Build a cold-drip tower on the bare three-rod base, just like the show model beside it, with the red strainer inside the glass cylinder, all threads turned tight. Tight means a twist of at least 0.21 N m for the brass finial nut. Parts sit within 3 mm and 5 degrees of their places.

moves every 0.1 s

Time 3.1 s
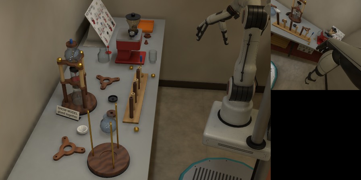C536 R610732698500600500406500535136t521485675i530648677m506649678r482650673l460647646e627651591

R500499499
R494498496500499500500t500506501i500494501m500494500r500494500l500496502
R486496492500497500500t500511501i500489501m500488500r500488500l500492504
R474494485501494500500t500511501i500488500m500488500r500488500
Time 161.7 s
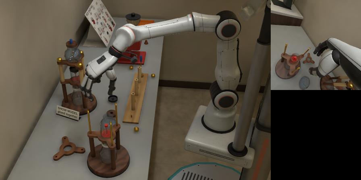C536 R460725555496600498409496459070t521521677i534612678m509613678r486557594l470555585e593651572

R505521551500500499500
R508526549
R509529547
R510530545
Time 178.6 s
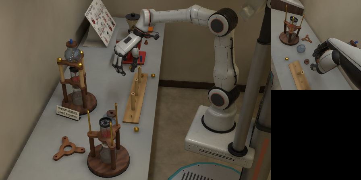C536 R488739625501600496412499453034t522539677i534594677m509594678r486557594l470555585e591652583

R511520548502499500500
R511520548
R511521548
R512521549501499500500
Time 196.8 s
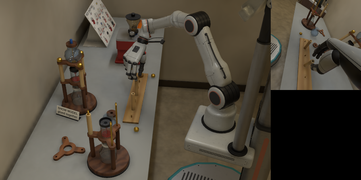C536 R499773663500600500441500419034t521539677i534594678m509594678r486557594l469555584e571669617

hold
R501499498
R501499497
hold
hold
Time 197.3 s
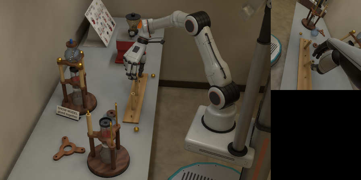C536 R499773663500600500441500419034t521539677i534594678m509594678r486557594l469555584e571669616

hold
R499504500
R499510500
R499514500
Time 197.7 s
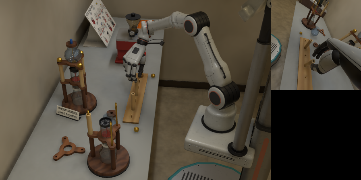C536 R499776663500600500441500419034t521539677i534594678m509594678r486557594l469555584e571670617

R500514499
R500513499
R501510499
R501505500
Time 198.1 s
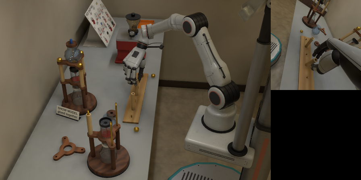C536 R498782663500600500441500419034t521539677i534594678m509594678r486557594l469555584e569672619

hold
hold
Rt500504500i500497500m500496500
Rt500506500i500495500m500494500
Rt500506500i500495500m500494500
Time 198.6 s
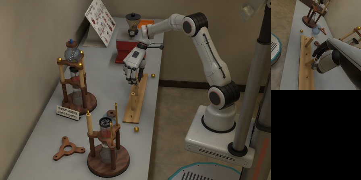C536 R498782663500600500441500419028t521542677i534591678m509591678r486557594l469555584e569672619

Rt500505500i500495500m500494500
Rt500505500i500495500m500494500
Rt500505500i500495500m500494500
Rt500505500i500494500m500494500
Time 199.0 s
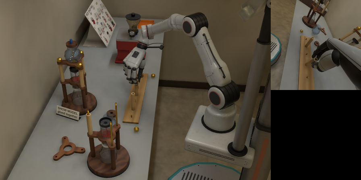C536 R498782663500600500441500419014t521548677i534584678m509583679r486557594l469555584e569672619

Rt500500499i499494500m500499500
Rt500504498i499499499m500497498
Rt501511497i499498498m500495497r500500497l501501498
Rt501514496i499497498r500500496l501501496
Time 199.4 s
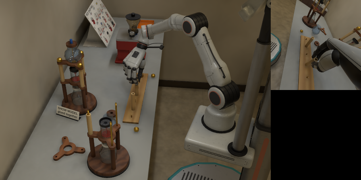C536 R498782663500600500441500419012t521549676i534583678m509581678r486557593l470555584e569672619

Rt501512497r500500496
Ri499495499m499494498r500500496l501501496
Rr500500496l501501497
Rr500501496l501501497
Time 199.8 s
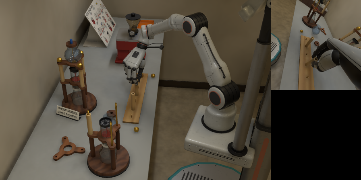C536 R498782663500600500441500419011t522550676i534583678m509581678r486557587l470557578e569672619

Ri499495498r499501496l500501497
hold
Rr499501496l500501497
hold
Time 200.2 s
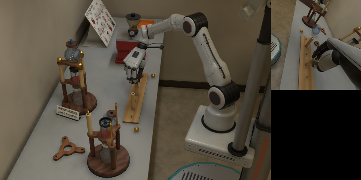C536 R498782663500600500441500419011t522550676i534583678m509581678r486558582l469559574e569672619

R501497499t500510497r500501497l500501497
R501490499
R500481499r500502498
R498476496500499500500
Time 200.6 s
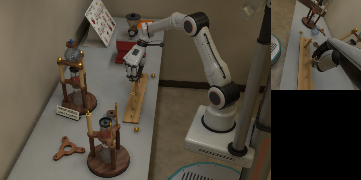C536 R498776663499600500441500419011t522550676i534583678m509581678r486560580l469559572e570671618

R496474491
R493471481500499499500t500511497m500494497
R490466472499498499500t500512497
R490464466500498500500
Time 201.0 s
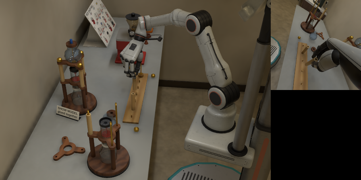C536 R495763654500600500443500418011t522550677i534583678m509581678r486560579l469559572e572666611

R491463464500499500500t500513496i499494498m500493497
R493462462499499500500t500514495i499493498
R494463462
R496464461
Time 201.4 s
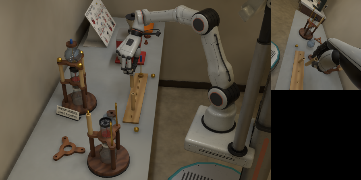C536 R492748637500600501444500417010t521551676i534583678m509581678r486560579l469559572e577659599

R498464460
R499466459
R500467458
R501468457
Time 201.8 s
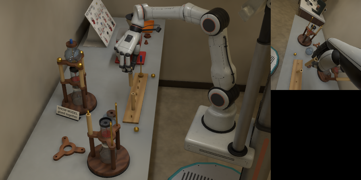C536 R491733619500600501444500417010t521551676i534583678m509581678r486560579l469559572e584654588

R501469456
R501471455
R501472455
R501474454
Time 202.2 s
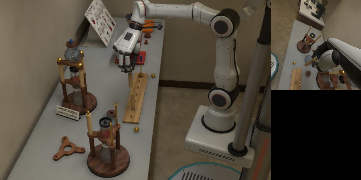C536 R492721600500600501444500417010t521551676i534583678m509581678r486560579l469559572e593651578

R500476453
R499478452499499500500
R498479452
R497481451498499500500
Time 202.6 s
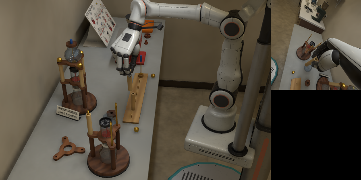C536 R492712579500600501445501417010t521551676i534583678m509581678r486560579l469559572e601650573

R495483451498499500500
R493485451499498500500
R492487451499498501500
R490488450498498501500
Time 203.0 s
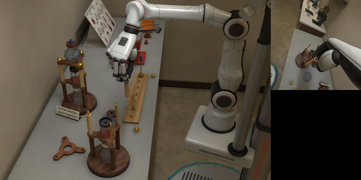C536 R489706557501600500447501415010t521551676i534583678m509581678r486560579l469559572e603650572

R488489449498497501500
R486491451499497501500
R485493451499497501500
R483494451498496502500
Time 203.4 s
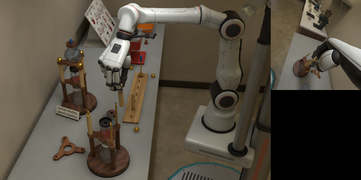C536 R483702535502600501451501413010t521551676i534583678m509581678r486560579l469559572e597650572

R482496452498496502500
R481498457499496501500
R483500464499497501500
R488503476498498502500
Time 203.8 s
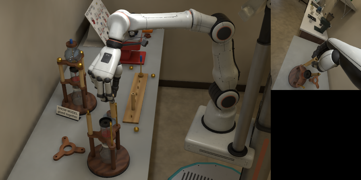C536 R476702517501600501456501410010t521551676i534583678m509581678r486560579l469559572e586652569

R494505489
R498504497
hold
hold
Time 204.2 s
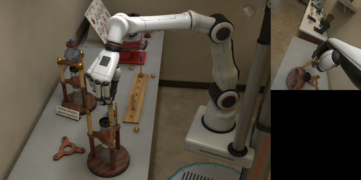C536 R475703515500600499456499410010t521551676i534583678m509581678r486560579l469559572e585652568

hold
hold
Rt499513496m499492496r500501500
R501500503500499500500
hold
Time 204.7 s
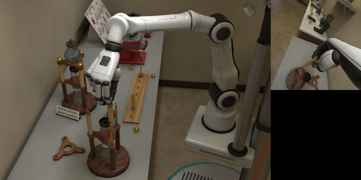C536 R475703515500600499457499410010t521551676i534582678m508581678r486561579l469559572e585652568

hold
hold
R501500502
R500502503498500501500
R500504503497501502500
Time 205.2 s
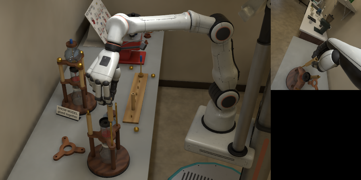C536 R474704516499600498457498410010t521551676i534582678m508581678r486561579l469559572e585652569

R501505503498501501500
R502504501
R502504500
R501504500
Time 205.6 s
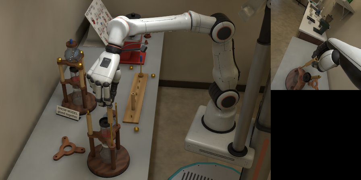C536 R474707516499600496456496410010t521551676i534582678m508581678r486561579l469559572e586652569

R501504501
hold
hold
R501501501
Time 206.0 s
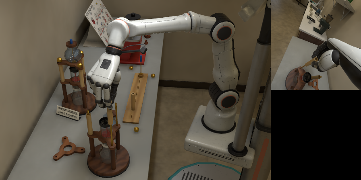C536 R474708516499600496456496410010t521551676i534582678m508581678r486561579l469559572e586652569

R501509501
R501518501
R501530501
R502539500499499501500
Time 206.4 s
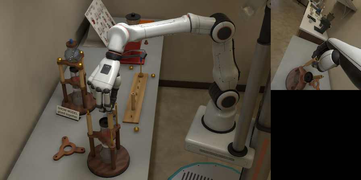C536 R474716516499600497456496410010t521551676i534582678m508581678r486561579l469559572e586652569

R502544500
R501543501
R501536501
R502528501
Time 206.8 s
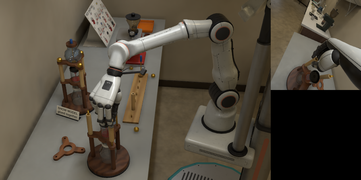C536 R474734516498600496457496410010t521551676i534582678m508581678r486561579l469559572e584652569

R502519501
R501513501
R501506501
hold
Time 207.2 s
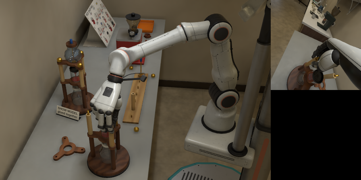C536 R474741516498600496457495410010t521551676i534582678m508581678r486561579l469559572e583653568

hold
hold
R501499501t500507498i499497499m500496498
Rt501500500i500500501m500499500
R501498501t500499500i500501500m500501500
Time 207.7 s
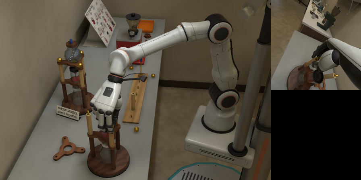C536 R474741516498600496457495410012t521549676i534583679m508582678r486561579l469559572e583653569

Rt500498500i500501500m500501500
R501499500i500502499m500502499
Rt500498500i500503500m500503500
Rt500492500i500509500m500510500r500497504l501498504
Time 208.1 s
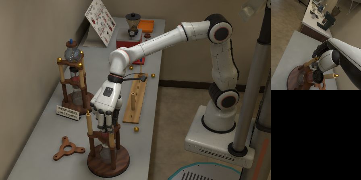C536 R474740516498600496457495410016t521548676i534586678m508585678r486561579l469559572e583653568

Rr500495505l500498504
R501499501r500498508l501497508
Rr500499505
R501497501r500500504l500500504
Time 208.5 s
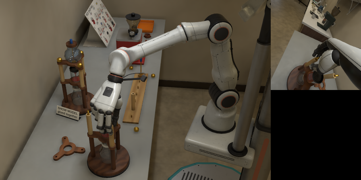C536 R474740516498600496457495410032t521540676i534593678m508593678r486557588l470556580e583653569

R501490501r500500503l500500503
R501481501r500500503
R500474501r500500503l501500502
R501471501t500499500m501501500r500500503l501500502
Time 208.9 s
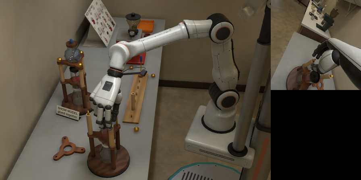C536 R474732516498600496457495410032t521540676i534594678m508593678r486557592l470556583e585652569

R502472505
R503473513500499499500
R506475527
R509479540501499499500
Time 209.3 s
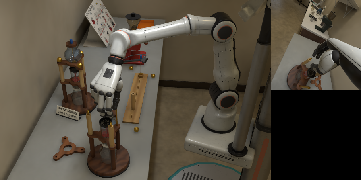C536 R476721524498600496458495409034t521539676i534594678m509594678r486557594l470556585e588652570

R512486548501499499500
R512493551501498499500
R513501553
R512507552501499499500
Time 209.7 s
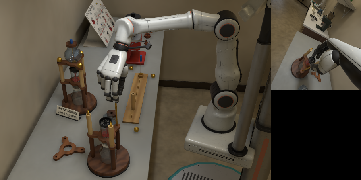C536 R480719545498600496460495409034t521539676i534594678m509594678r486557594l470556585e592651573

R512513551502499499500
R512518550
R512522550502499499500
R511524548502499499500
